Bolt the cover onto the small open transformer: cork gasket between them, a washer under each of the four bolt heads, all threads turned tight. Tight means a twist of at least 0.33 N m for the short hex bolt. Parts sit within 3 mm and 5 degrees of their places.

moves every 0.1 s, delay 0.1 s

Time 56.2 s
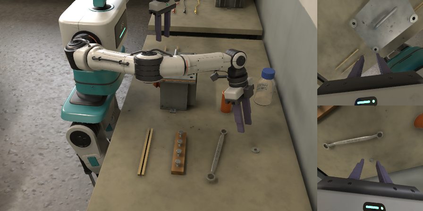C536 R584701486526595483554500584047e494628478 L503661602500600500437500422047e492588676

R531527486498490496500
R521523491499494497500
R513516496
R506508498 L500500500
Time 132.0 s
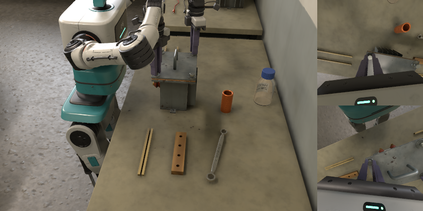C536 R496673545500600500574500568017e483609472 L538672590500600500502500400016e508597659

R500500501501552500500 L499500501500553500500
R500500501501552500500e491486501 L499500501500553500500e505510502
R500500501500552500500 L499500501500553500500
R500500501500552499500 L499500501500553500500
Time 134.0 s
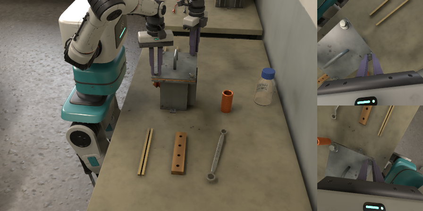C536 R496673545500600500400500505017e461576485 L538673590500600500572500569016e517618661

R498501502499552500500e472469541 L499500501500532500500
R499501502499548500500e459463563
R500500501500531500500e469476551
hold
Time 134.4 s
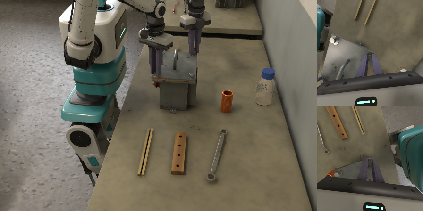C536 R496673545500600500424500565017e448564504 L538673590500600500589500546016e517618661

hold
hold
R500500501500500500512 L499500501500500500512
hold
hold
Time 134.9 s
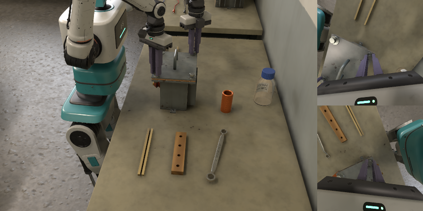C536 R496673545500600500426500567019e447564505 L538673590500600500589500546016e517618661

hold
R499500500500487500500 L501500500500488500500
R499500500500466500500e517511473 L501500500500467500500
R499501500500451501500e532525452 L500500500500452500500
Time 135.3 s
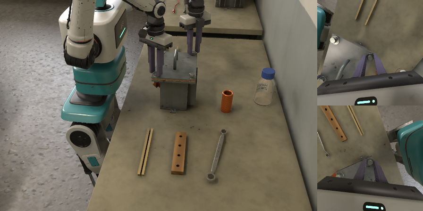C536 R496673546500600500416500555029e450566500 L538673590500600500581500558028e517618662

R500501499500447500500e535532452 L500500499500447500500
R501500499500447499500 L500500499500446500500
R500500500500447500500e524528472 L500500500500447500500
R500500501499447500500 L500500501500447500500
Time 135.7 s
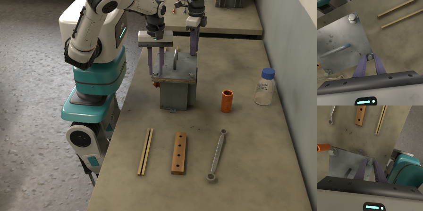C536 R496673545500600500402500478029e463579483 L538673590500600501516499599028e516615661

R501500500500448500500 L501500500499447500500e496490501
R500500500500448500500 L500500500499446500500
R499500500500447500500 L499500500500446500500
R499500500500447500500 L499500500500447500500
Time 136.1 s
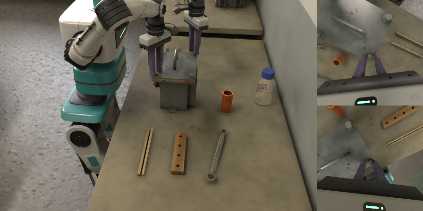C536 R496673546500600500447500415029e470587477 L538673590500600500440500580028e515611662

R500500500500447500500 L500500500500447500500e496490499
R500500500500447500500 L500500500500447500500
R500500500500447500500e510514495 L500500500500447500500
R500501500500447500500 L500500500500447500500
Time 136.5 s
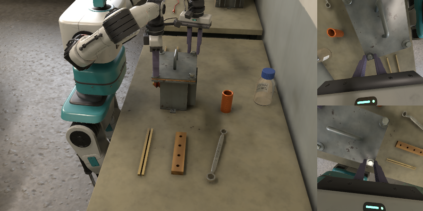C536 R496673546500600500525500403029e474595474 L537673590500600501401500512028e513607661

R500501500500446500500 L500499500500446500500
R500500500500446500500e508514497 L500500500500446500500e494489499
R500500500500447500500 L500500500500447500500
R500500500500447500500 L500500500500447499500
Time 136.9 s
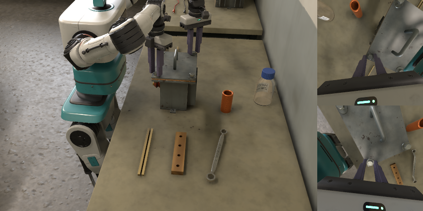C536 R496673546500600500587500451029e478601472 L538673590500600501423500437028e511602660

R500500500500447500500 L500500500500447499500
R500500500499447500500e507511499 L500500499500447500500e493487496
R500500500499447500500 L500500500500447500500
R500500500500447500500e504507500 L500499500500446500500
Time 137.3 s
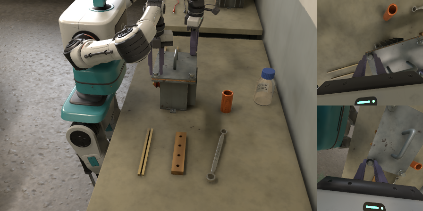C536 R496673546500600500596500529029e482607472 L538673590500600500492500400028e508597659

R500500500500447500500 L500500500500446500500
R500500500500446500500e505510500 L500500500500447500500
R500501500500446500500 L500500500500447500500
R500500500500459500500 L500500500500459500500
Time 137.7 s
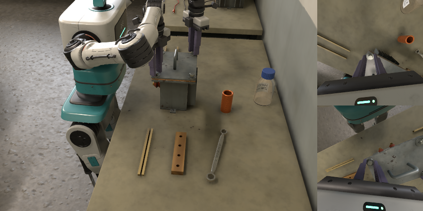C536 R496673546500600500536500593029e484611471 L538673590500600500574500432028e505592657

R500500500500480500500 L500500500500480500500
hold
hold
R499500500500501500472 L500500500500501500472
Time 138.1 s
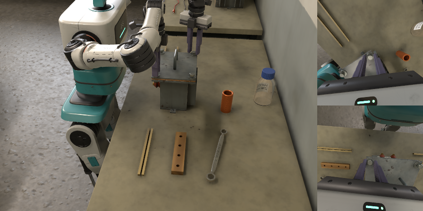C536 R496673546500600500519500598029e484613471 L538673590500600500585500447028e505591656

hold
R500500500
hold
R500500501500500500500
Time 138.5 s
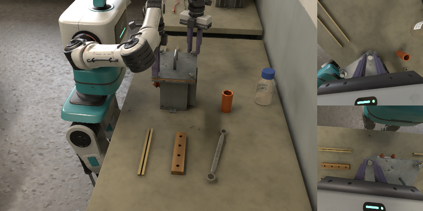C536 R496673545500600500520500598017e484613471 L538673590500600500584500446017e505591656

hold
R500500501500503500500 L499500501500504500500
R500500501500522500500e497492501 L499500501500523500500e502503501
R500500501500542500500 L499500501501543500500
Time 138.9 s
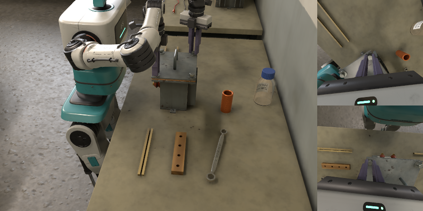C536 R496673545500600500525500597017e484612472 L538673590500600500580500441016e505591657

R500500500500551500500 L499500501501552500500
R500500500500553500500e493486501 L499500501500555500500
R500500500500553500500 L499500501500555500500
R500500500500553500500e492486501 L499500501500555500500
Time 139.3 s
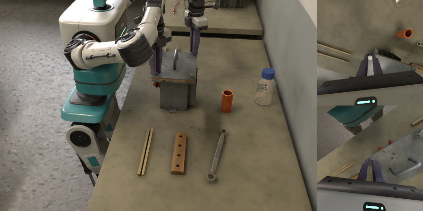C536 R496673545500600500585500553017e481606472 L538673590500600500516500401016e508597659

R500500500500552500500 L499500501500555500500
R499500500500552500500 L499500501500555500500e505510503
R499500500500553500500 L499500501500555500500
R499500500500553500500e491485502 L499500501500555500500
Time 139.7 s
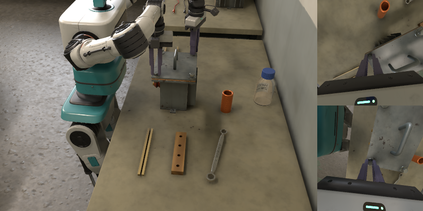C536 R496673545500600500597500476017e478600473 L538673590500600500439500421016e511602660

R499500500500552500500 L499500501500555500500
R498500500500552500500 L499500501500555500500
R498500501500553500500e490484505 L499500501500555500500e504509502
R498500501500553500500 L499500501500555500500
